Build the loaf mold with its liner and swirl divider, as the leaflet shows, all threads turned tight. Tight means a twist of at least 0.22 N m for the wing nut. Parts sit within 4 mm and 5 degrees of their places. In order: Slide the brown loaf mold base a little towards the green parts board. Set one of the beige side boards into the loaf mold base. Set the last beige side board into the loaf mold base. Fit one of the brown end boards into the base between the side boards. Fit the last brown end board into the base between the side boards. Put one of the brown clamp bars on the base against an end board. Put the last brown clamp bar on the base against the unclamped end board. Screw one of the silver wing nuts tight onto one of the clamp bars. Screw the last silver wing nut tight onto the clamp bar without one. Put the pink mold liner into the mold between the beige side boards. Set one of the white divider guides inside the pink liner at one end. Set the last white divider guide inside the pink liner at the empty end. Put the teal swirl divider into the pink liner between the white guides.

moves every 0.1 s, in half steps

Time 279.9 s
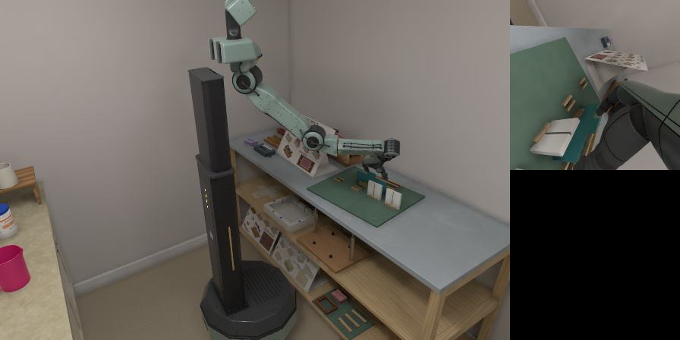C529 R640737660538588530439499579062t519501650i519611650m508553590r486548580e558679646

Rt500496499i500499500m501500500r501500500
Rt500497498m500500501r500500501
Rm500500501
Rt500501499
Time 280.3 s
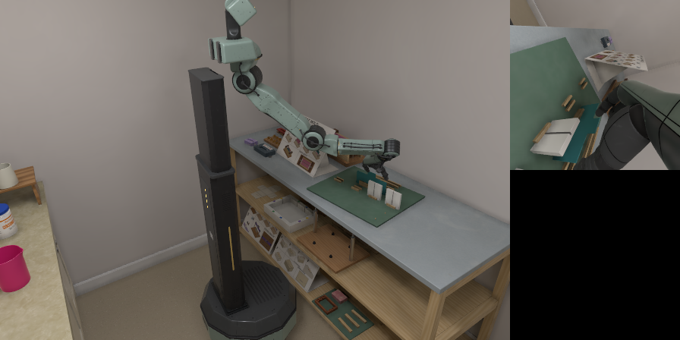C529 R640737660538588530439499579063t519499649i520609650m508553590r487548580e558679646

R500502500t500508501i500492501m500500499r500500499
R500514500t500503500i500501500m500499500r500500499
R498528500m500500501r501500500
R498540500m500500501r500500501
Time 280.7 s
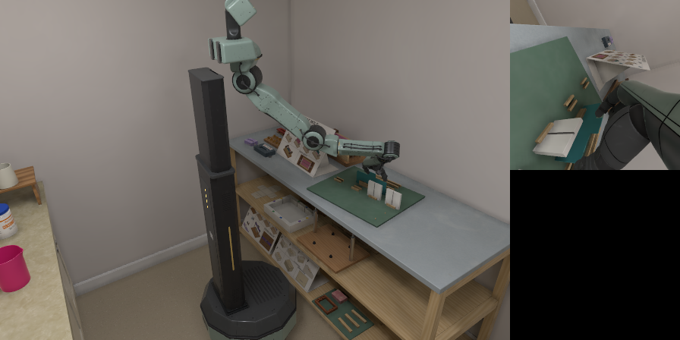C529 R639741660538588530439499579058t519503649i519609650m508552590r487549579e559678646

R500544500
R502542500
R500534500
R498520500
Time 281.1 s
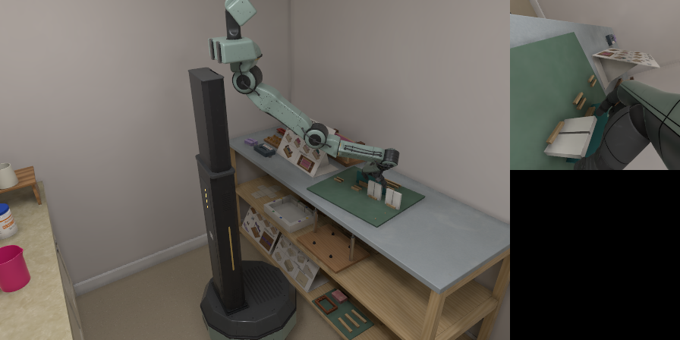C529 R640750660537588530439499579060t520503649i519610650m508552590r486549580e561676645

hold
hold
Rt500502500i500499500
Rt500506500i500495500
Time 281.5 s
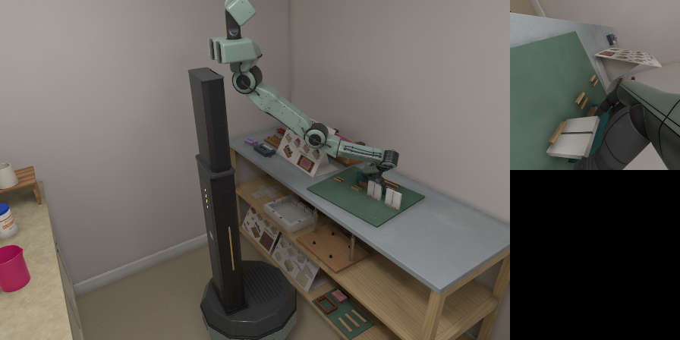C529 R639751660538588530439499579058t520504649i519610650m508552590r486549580e561676645

Rt500509500i500492500
Rt500510500i500490500
Rt500505500i500495500
Rt500502500i500497500m500500499r500500499
Rt500508500i501492500m500500497r500500497
Rt500515500i501486500m500499496r500500496
